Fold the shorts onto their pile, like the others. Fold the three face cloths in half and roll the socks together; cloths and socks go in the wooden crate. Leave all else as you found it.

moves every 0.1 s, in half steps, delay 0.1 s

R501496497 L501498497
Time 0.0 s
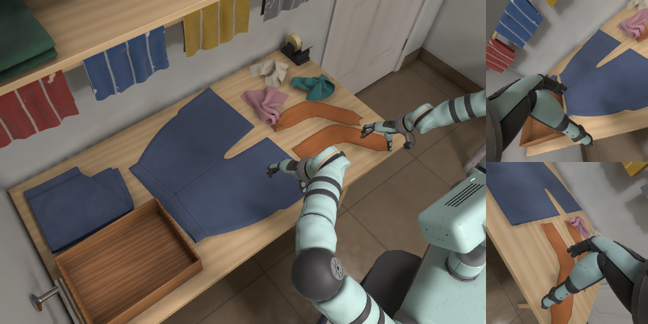C556 R618776457500600499417500556081t513490603i518589604m503590605e690684423 L535737393500600500583500444080t513510603i518411604m503410605e538677308

B503501498
B511504493
B522508485
B533512478
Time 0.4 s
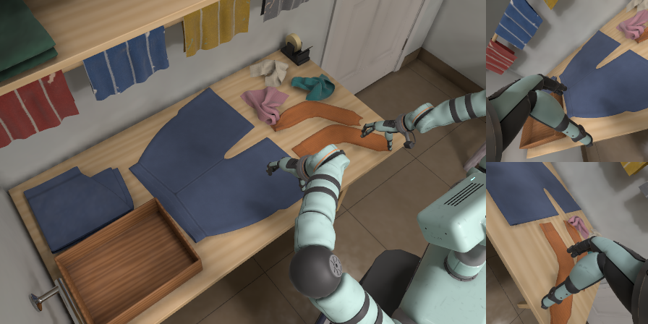C556 R618775458499600500418500558081t513490603i518589604m503590605e689684423 L534736395499600500582500443080t513510603i518411604m503411605e535677309

B542516473
B549518468
B555519464
B559521462
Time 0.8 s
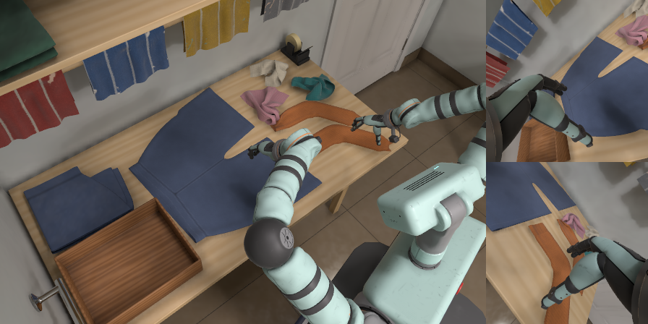C556 R609776465500600500424500565081t513490603i518589604m503590605e679684424 L520737410500600500576500435080t513510603i518411604m503411605e516677323

B560521461
B559520462
B556519464
B550518467
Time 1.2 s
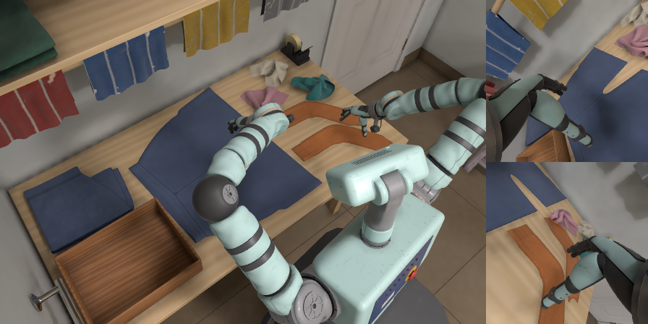C556 R600776476500600499432501573081t513490603i518589604m503590605e664684426 L505737432500600500568500427080t513510603i518411604m503410605e491677345

B544516471
B535513477
L503494494 B525509484
B514505491
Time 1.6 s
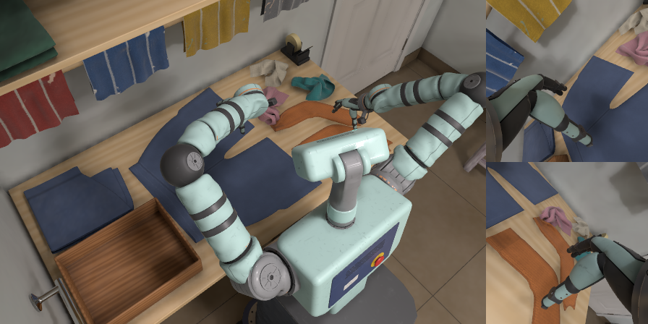C556 R594776483500600499438501579081t513490603i518589604m503590605e653684428 L496737447500600500562500421080t513510603i518411604m503410605e474677363

hold
hold
hold
hold
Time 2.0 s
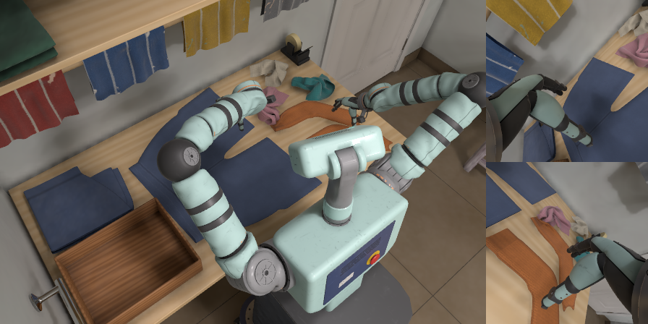C556 R595776484500600500439500579081t513490603i518589604m503590605e651684429 L496736448500600500561500421080t513510603i518411604m503411605e471676367

hold
hold
hold
hold
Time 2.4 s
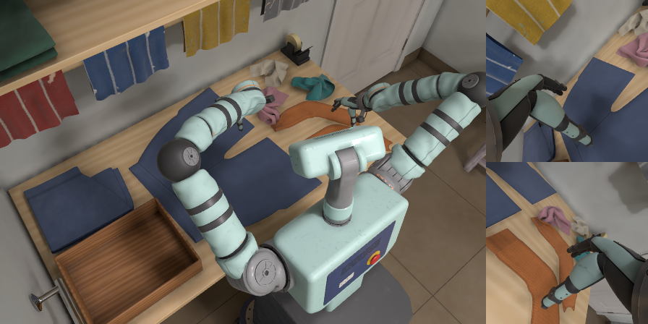C556 R594776484500600499439501579081t513490603i518589604m503590605e652684429 L495737449500600500561500421080t513510603i518411604m503411605e471677367

L502496495
Re507510505
Re516518505
Rt500501500i500499500m500499500e518520504 Lt500499500i500501500m500501500
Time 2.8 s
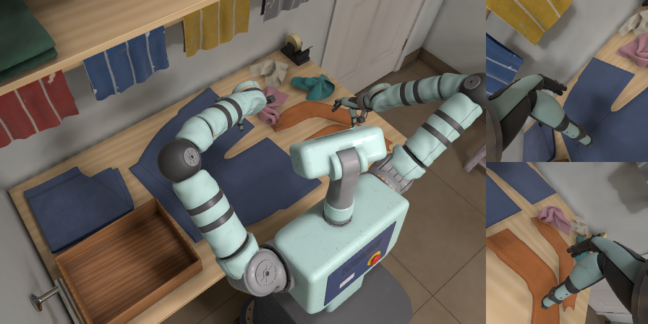C556 R594776484500600499439500579081t513490603i518589604m503590605e652685429 L495737449500600500561500421080t513510603i518411604m503411605e471677367

R486490498t500506501i500494501m500493500 L490498494t500494501i500506501m500507500
R467478501500498500500t500511501i500489501m500488500 L478500489t500489501i500511501m500512500
R453470504t500515501i500486501m500488500 L468502485500498500500t500485501i500514501m500512500
R445466506502498499500t500513500i500488500m500488500 L460502485t500487500i500512500m500512500
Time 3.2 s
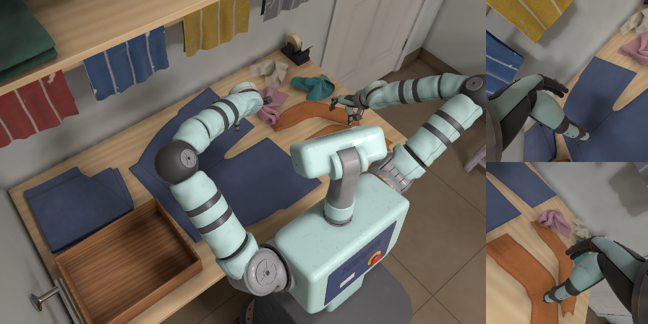C556 R589773485500600499438501579070t513498605i518580606m503581605e654688431 L492737448500600500561500421070t513502605i518420605m503419605e469677366

R439464509502496499500t500502500i500499500m500499500 L457504482500498500500t500498500i500501500m500501500
R435464509501496502500t500512500i500493500m500495500 L454506481500496500500t500488500i500507500m500505500
R429464507501496502500t500503500i500497500 L451506480t500497500i500503500
R426464509t500509500i500496500m500497500e501650592 L447508480500498500500t500491500i500504500m500503500
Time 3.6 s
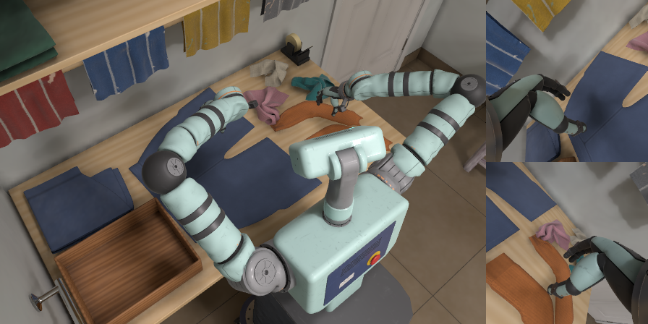C556 R575766487501600499436501577051t513509605i518571606m503574605e655695439 L482739444500600500563500422050t513491605i518429606m503427605e464679361

R422466511501498502500t500498500i500500499e470666599 L442510480500496500500t500502500i500500499
R415470510503496501500m500498500 L440510480m500502500
R412476508502494499500 L436512477500496500500
R408480505502494499500 L434512473
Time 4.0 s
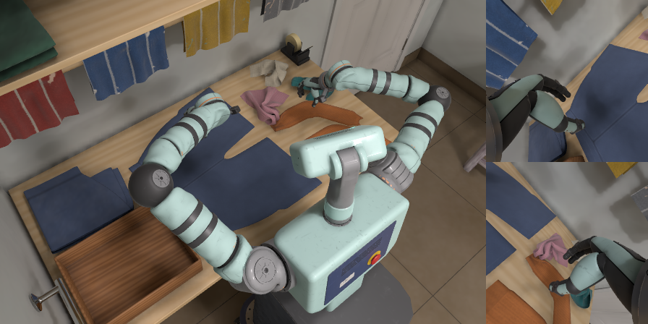C556 R558759491500600499434500575048t513510605i518569605m503571605e648726459 L469742441500600500565500424048t513490605i518431605m504429605e457683355

R408484505502494499500 L435514475500496500500i500500501
R412488505i500500501 L436514477501496502500
R415492506503496501500 L437514479501496502500
R416492508503494501500 L440514480500496500500
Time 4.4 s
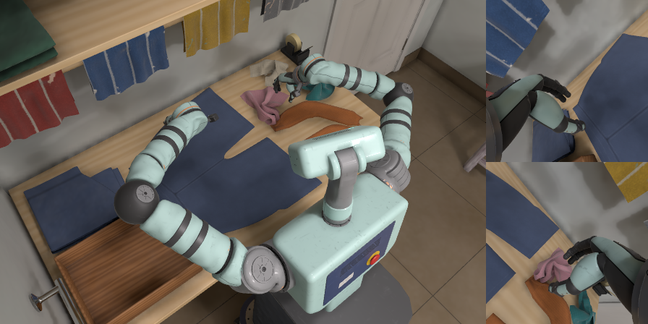C556 R537757492501600499432501573048t513509605i518570605m503570605e627734470 L454746436500600500567500426048t513491605i518430606m504430605e450687348

R420492506501494502500 L442516480500496500500
R423494504501496502500 L443516482500496500500
R430496505501496502500 L446514483500496500500
R437496504 L451514485
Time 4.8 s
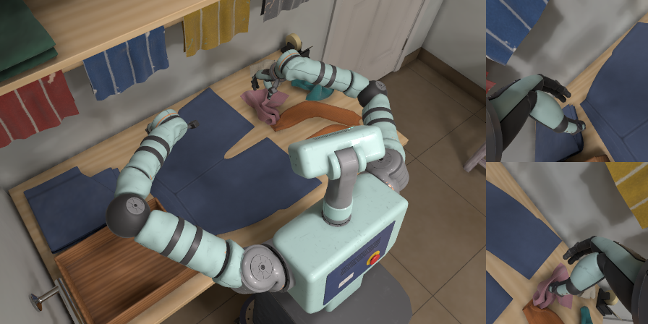C556 R519756494501600500429501570048t513509605i518570606m503570605e607736474 L441750433500600500569500428048t513491605i518430606m504430605e446692343

R444498505501498502500 L459512486501498502500
R451498505503496501500 L464510487501496502500
R470498502 L475506491
R490498498501500502500
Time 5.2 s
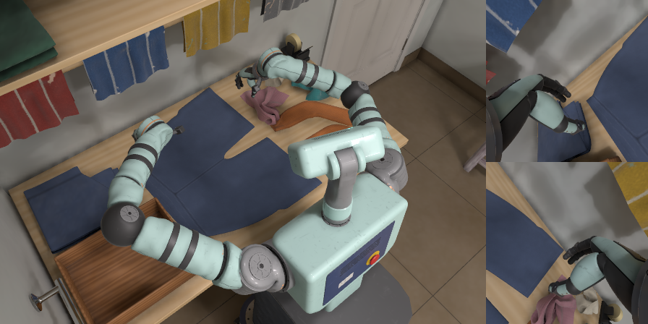C556 R506755495501600500427500568048t513509605i518570606m503570605e594737474 L432753430500600500571500429048t513491605i518430606m504430605e443695339

hold
hold
hold
hold
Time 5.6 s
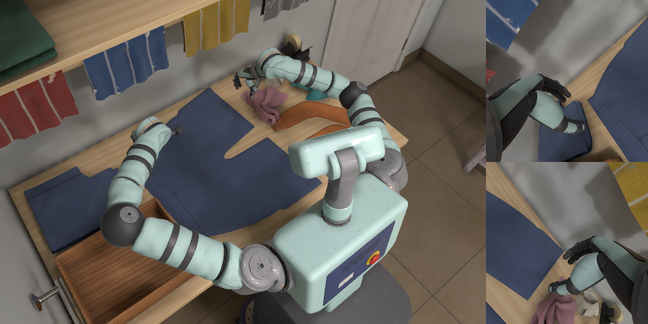C556 R506755495500600500427500568048t513509605i518570606m503570605e593737473 L431753430500600500571500429048t513491605i518430606m504430605e443696339

R502496499 L501496497
R504494498 L503494496
R504494498
hold
hold
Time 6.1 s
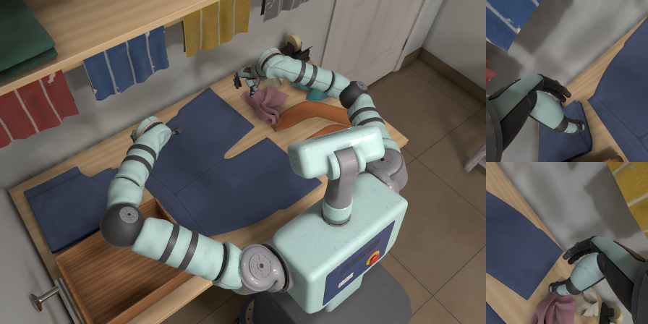C556 R506755495500600500427500568048t513509605i518570606m503570605e593737473 L431753430500600500571500429048t513491605i518430606m504430605e443696339

hold
R502508499e495510503 L500508500e494520505
R500526500499500498500e497520508 L501526502499500498500e479558507
R498540501e498526514 L500540500e469588505
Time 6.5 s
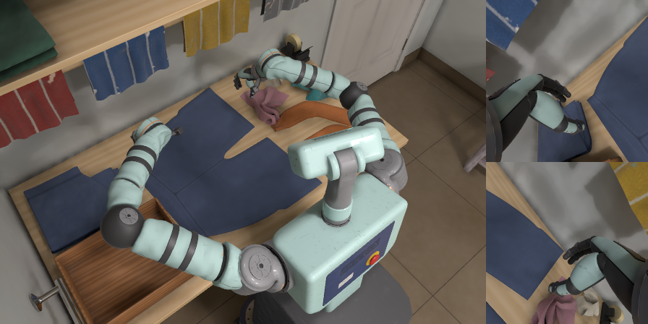C556 R506757495500600500427500568048t513509605i518570606m503570605e593738474 L431755430500600500571500429048t513491605i518430606m504430605e442697339

R498542501e502530517 L497542499e470594502
R502530499e504524516 L502530499e474586502
R504508495501500502500e506508511 L504510495501500502500e480564501
R507492492e502494504 L505492493e490536503
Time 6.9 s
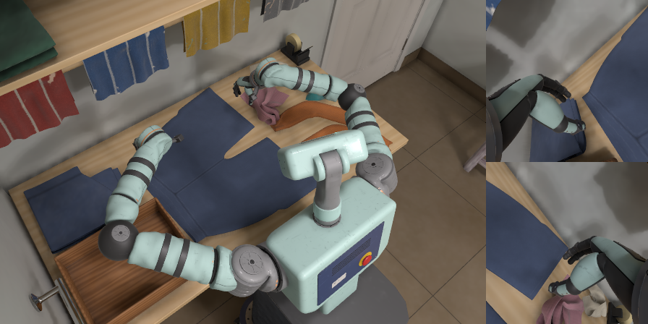C556 R505766496501600500427501568048t513509605i518570606m503570605e594743477 L431764430501600500571499429048t513491605i518430606m504430605e436716339

hold
hold
R500500500
hold
